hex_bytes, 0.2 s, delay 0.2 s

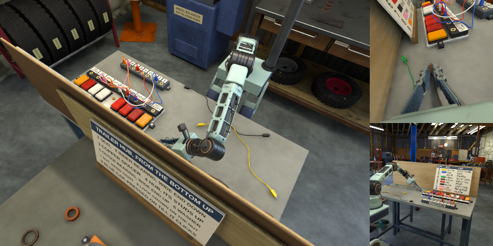R -72 811 479, -65 62 44, 56 0 83, 12. Base. Camera 836, 2 81 59, 100 -3 0

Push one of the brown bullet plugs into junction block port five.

93283576A7E677F8A2FFF800800800
